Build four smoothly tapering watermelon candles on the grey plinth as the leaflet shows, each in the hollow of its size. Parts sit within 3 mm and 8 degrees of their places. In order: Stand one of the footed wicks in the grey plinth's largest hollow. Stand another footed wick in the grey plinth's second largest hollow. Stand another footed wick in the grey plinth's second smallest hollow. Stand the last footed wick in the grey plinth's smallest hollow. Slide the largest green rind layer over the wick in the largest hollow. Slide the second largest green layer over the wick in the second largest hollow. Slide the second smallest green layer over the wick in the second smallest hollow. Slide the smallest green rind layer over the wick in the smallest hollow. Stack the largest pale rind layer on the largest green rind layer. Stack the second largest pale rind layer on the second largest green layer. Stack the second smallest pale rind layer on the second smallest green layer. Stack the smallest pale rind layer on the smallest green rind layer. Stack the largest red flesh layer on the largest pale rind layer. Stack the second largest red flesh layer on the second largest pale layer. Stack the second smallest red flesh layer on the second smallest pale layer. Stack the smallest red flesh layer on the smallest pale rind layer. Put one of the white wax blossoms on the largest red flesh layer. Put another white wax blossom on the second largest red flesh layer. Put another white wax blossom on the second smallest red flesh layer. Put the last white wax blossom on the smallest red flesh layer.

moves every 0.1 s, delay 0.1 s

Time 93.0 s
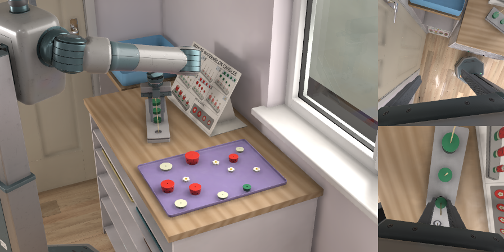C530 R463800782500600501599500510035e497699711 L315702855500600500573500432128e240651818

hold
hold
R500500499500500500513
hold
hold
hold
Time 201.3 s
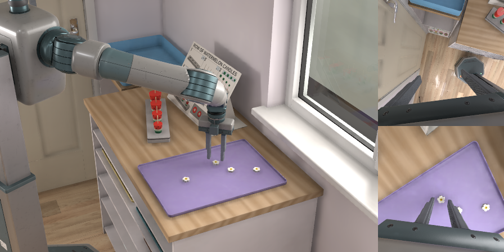C530 R524801706500600500596500473042e507687636 L315702855500600500573500432128e240651818

R500508499500501500500
R499513499
R499515499
R499513499
R500509499
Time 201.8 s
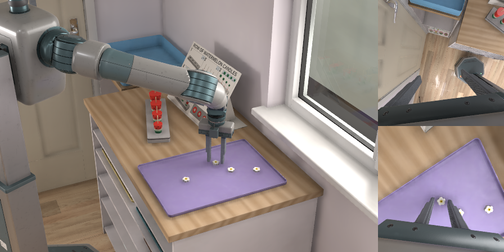C530 R524805706500600500596500472042e507690638 L315702855500600500573500432128e240651818

R500505499
hold
hold
hold
R499499500500500500476
hold
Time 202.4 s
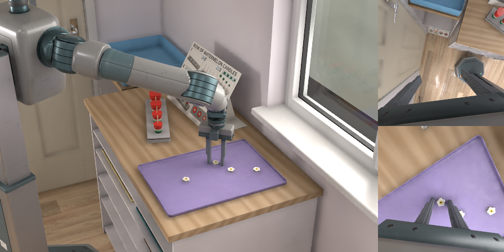C530 R524807706500600500596500472042e507690639 L315702855500600500573500432128e240651818

hold
hold
R499495499
R499486500
R494478509
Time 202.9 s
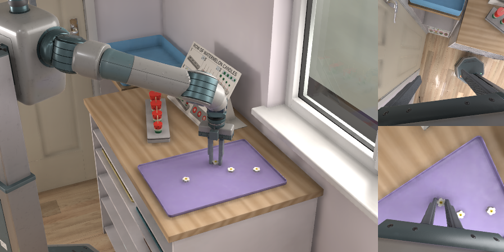C530 R524806707500600500596500472026e507690639 L315702855500600500573500432128e240651818

R486474525
R477475541500498500500e507495526
R470479553500496500500e509497540
R467482560500494500500e509499548
R466484561500494500500e507502551
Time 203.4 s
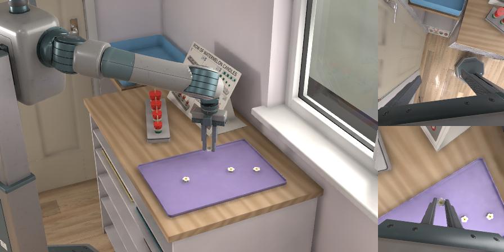C530 R517797720500600501597500474026e509688644 L315702855500600500573500432128e240651818

R466484561500493500500e505502553
R465484560500493500500e503502556
R466484560500493500500e501500558
R466485561501493500500e498501561
R466484561501493500500e496498560
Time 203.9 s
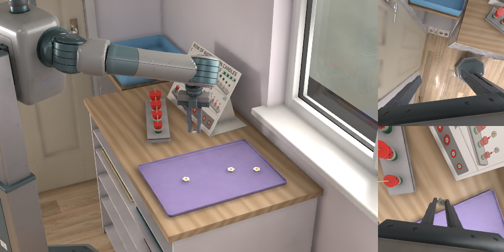C530 R502791745500600500599500484026e510688666 L315702855500600500573500432128e240651818

R466485561501492500500
R466485560500492500500
R467484560500492500500
R466484561501493500500
R466484560501493500500
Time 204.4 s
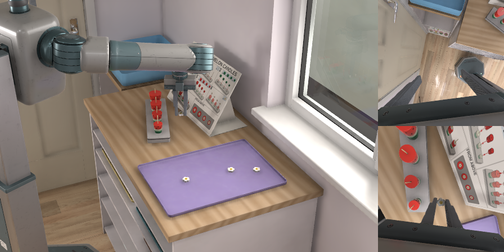C530 R488785771500600500600500495026e507688691 L315702855500600500573500432128e240651818

R466485560501493500500
R466485560501492500500
R466484561501493500500
R466484560501493500500e467494561
R467484559500495500500e463496559
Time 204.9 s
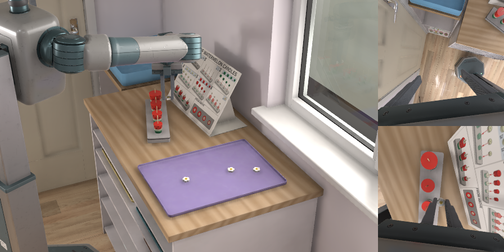C530 R472778799500600500600500506026e495687720 L315702855500600500573500432128e240651818

R468485557501496499500e461495557
R471488551
R476493541
R484498528501500500500
R490503517
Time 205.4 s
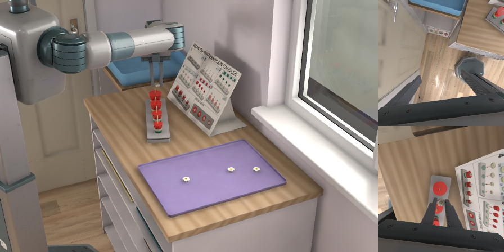C530 R461774818500600500600500509026e482685736 L315702855500600500573500432128e240651818

R495505508
R498505503
R499503501
hold
R500500499
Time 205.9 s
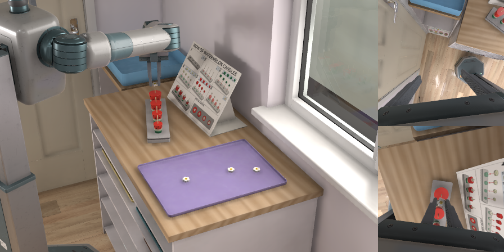C530 R459776822500600501600500509026e478687740 L315702855500600500573500432128e240651818

hold
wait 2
R500504503
R499509507500499500500
R498515508
R499518505
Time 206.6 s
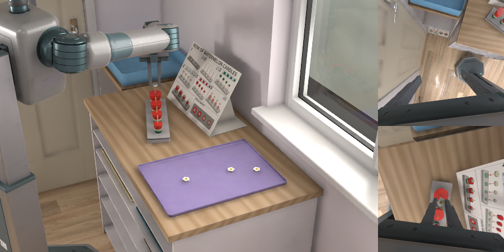C530 R459778824500600501600500510026e475689742 L315702855500600500573500432128e240651818

R499521501
R501520499
R500516498
R500511498
hold
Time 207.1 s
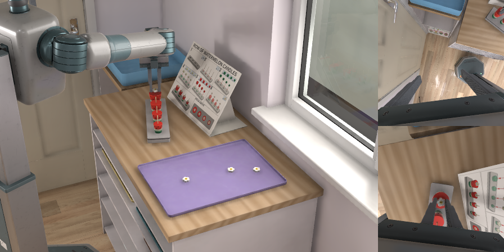C530 R459786825500600500599500510026e473694743 L315702855500600500573500432128e240651818

hold
hold
hold
R500499498500500500513
hold
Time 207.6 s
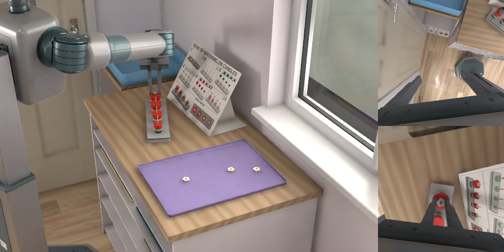C530 R459787825500600501599500510033e473695743 L315702855500600500573500432128e240651818

hold
hold
R499497499
R499489499
R500478497
R502462490
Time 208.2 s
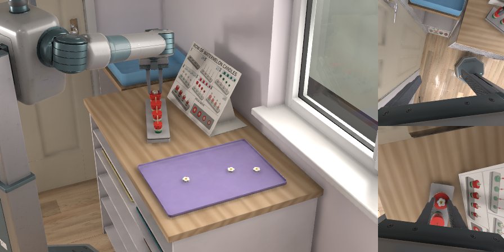C530 R459786825500600501599500510039e473694743 L315702855500600500573500432128e240651818

R504452480
R509456463
R512469446
R515487434
R516499428499499501503
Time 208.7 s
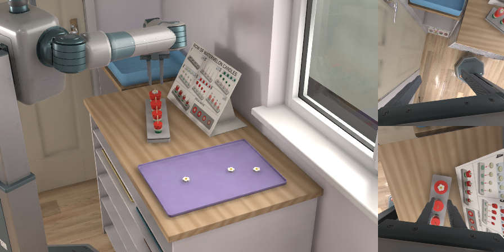C530 R462771813501600501599499510039e484684734 L315702855500600500573500432128e240651818

R516507427
R516511426
R516512426499499500500
R516512426
R516512426e523500438
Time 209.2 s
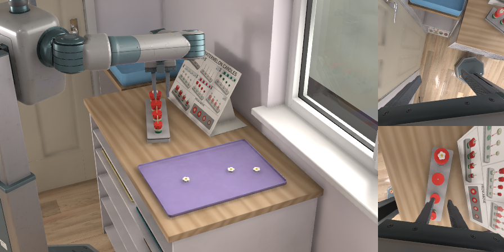C530 R469774784500600501599499512042e501683710 L315702855500600500573500432128e240651818

R516512427
R516511428
R516511427499499501500
R516511428
R516511427e506500432
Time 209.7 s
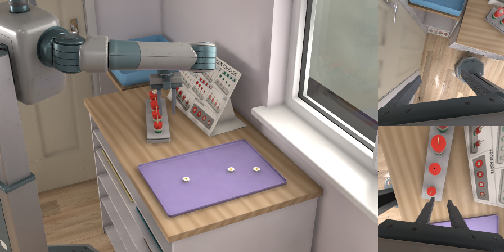C530 R477779752500600501599500513042e510683677 L315702855500600500573500432128e240651818

R516512427e502500432
R516511428e499497430
R515511428500499500500e494499430
R515511428e490498430
R516511428e486497430
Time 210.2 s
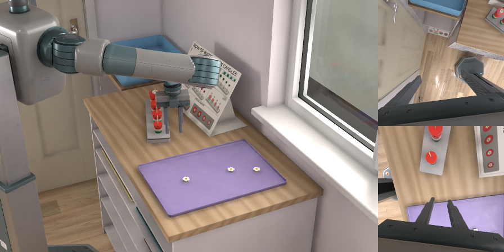C530 R484783725500600501599500513042e511683654 L315702855500600500573500432128e240651818

R516511428e483494432
R516511428
R515512429500499500500
R515515431
R514520436
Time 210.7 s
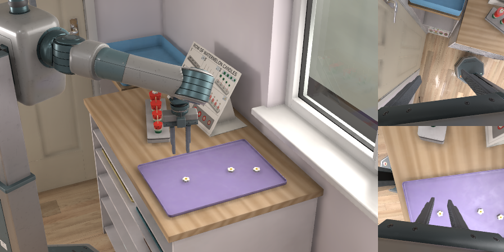C530 R491788696500600501599500514042e504681624 L315702855500600500573500432128e240651818

R511524450
R507526466
R504523482
R502518491
R500511497
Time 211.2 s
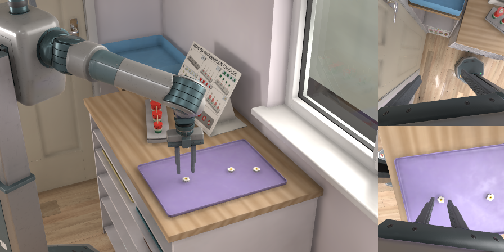C530 R495798679500600501599500515042e497681609 L315702855500600500573500432128e240651818

R499507498
R499503499
hold
hold
hold
hold
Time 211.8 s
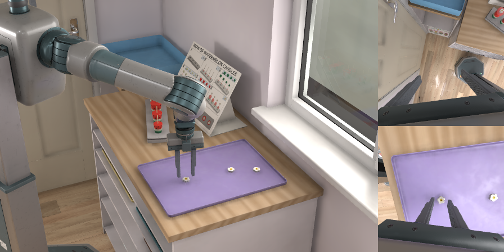C530 R495801679500600501599500515042e497682610 L315702855500600500573500432128e240651818

hold
R499499500
R499499501
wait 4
R500505498
R500511498
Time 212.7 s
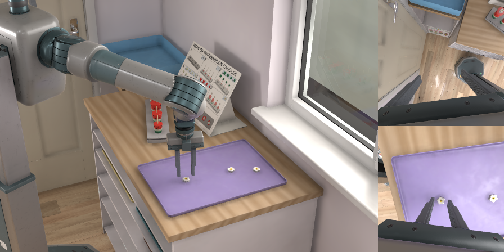C530 R495801679500600501599500515042e497682611 L315702855500600500573500432128e240651818

R500515498
R500514499
R501511499
R500508499
hold
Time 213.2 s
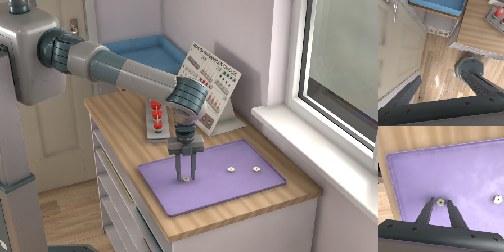C530 R495806679500600501599500515042e498684613 L315702855500600500573500432128e240651818

hold
hold
R500499499500500500477
hold
hold
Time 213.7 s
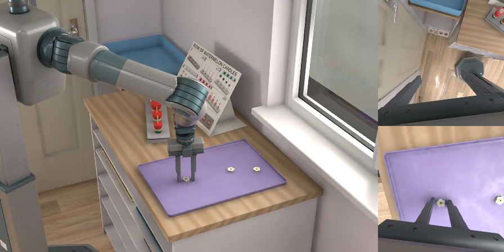C530 R495807679500600501599500515029e498685613 L315702855500600500573500432128e240651818

hold
R499498499
R499491500500500500492e500496500
R498482504e500492499
R494475518
R490473535
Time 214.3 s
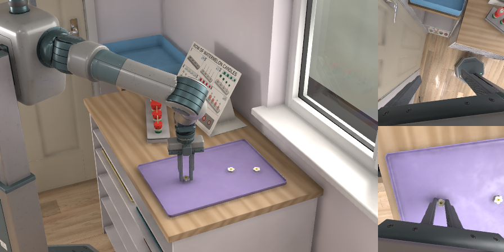C530 R495805679500600501599500515026e498684613 L315702855500600500573500432128e240651818

R486475551
R484478561
R483481565e523506557
R482482566500501500500e522504562
R481482565e519504564
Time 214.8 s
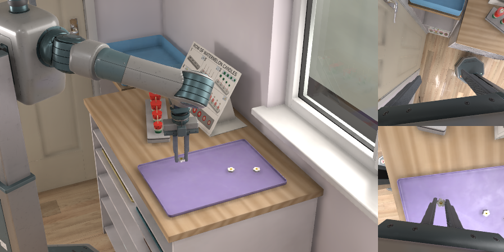C530 R489794702500600500599500515026e506685632 L315702855500600500573500432128e240651818

R481482565e516502566
R481482565500501500500e513501567
R482482565e509501569
R483482565500501500500e506499567
R483482565501501500500
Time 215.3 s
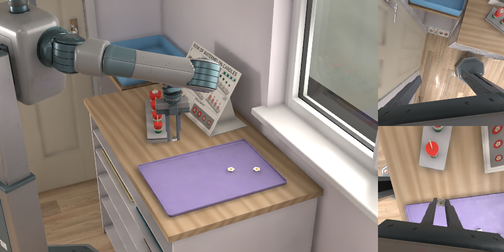C530 R481787729500600500599500513026e511685660 L315702855500600500573500432128e240651818

R483482565
R482483565501501500500
R482482565
R482482565501502500500e489495566
R482482565
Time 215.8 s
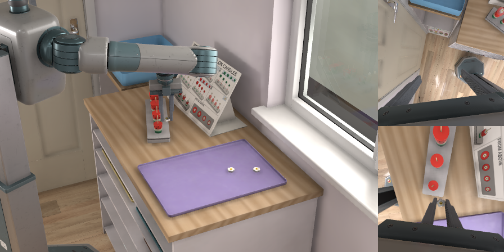C530 R474781754500600500599500512026e509685681 L315702855500600500573500432128e240651818

R482482565
R482482565
R483482565501501500500
R483485562
R484489558
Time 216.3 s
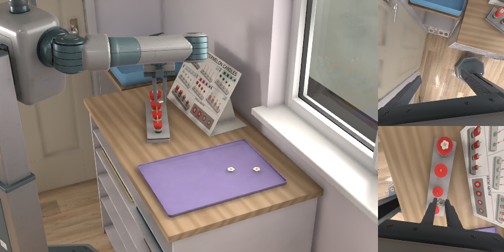C530 R467774781500600500599500510026e502683707 L315702855500600500573500432128e240651818

R487498546
R491507534
R495512519
R498512509
R500508502
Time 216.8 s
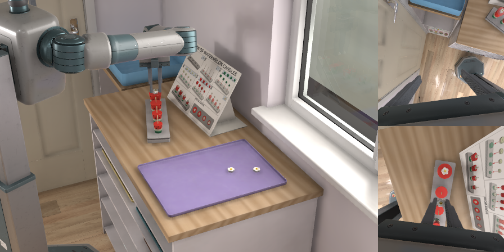C530 R461774800500600501600500510026e493685723 L315702855500600500573500432128e240651818

R500506499
R500503499500500500500
R499501499
hold
hold
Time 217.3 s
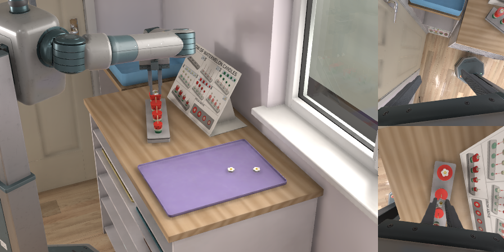C530 R461777801500600501600500510026e492686724 L315702855500600500573500432128e240651818

hold
hold
hold
R501499498
R501499497
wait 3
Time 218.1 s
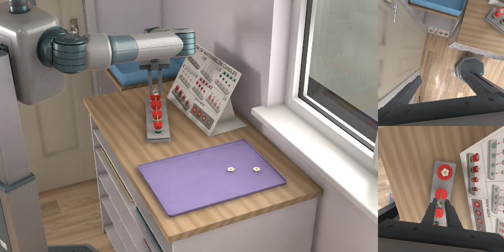C530 R461777801500600501600500510026e492686724 L315702855500600500573500432128e240651818

hold
R499502503
R499506507
R499511509
R499515507500501500500
R500518503
R500520500
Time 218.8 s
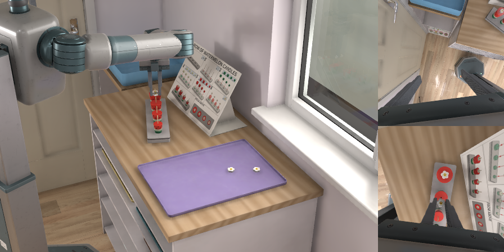C530 R461780804500600500600500509026e490690726 L315702855500600500573500432128e240651818

R500519499
R500517499e494508506
R499513499
R500509499
R500504498
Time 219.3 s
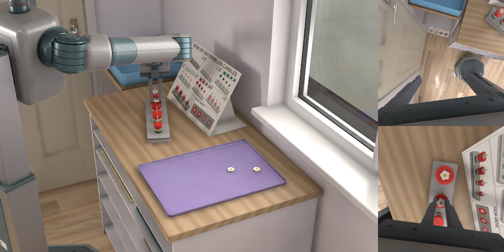C530 R461787804500600500600500509026e488693727 L315702855500600500573500432128e240651818

hold
hold
hold
hold
hold
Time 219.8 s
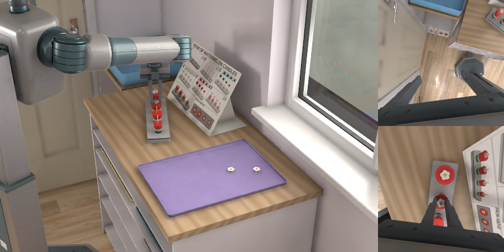C530 R461789804500600501600500509026e488693727 L315702855500600500573500432128e240651818

R500499499500500500513
hold
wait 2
R500494498
R500485498
R505475490
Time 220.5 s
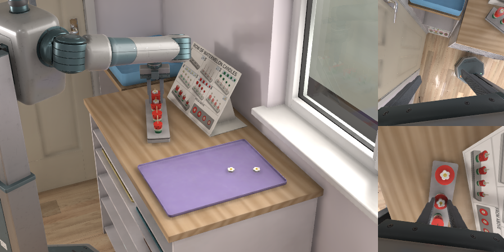C530 R461788804500600500600500509039e488692727 L315702855500600500573500432128e240651818

R515469477
R525474461
R534486449500500500500
R538498441500500500503
R540506439
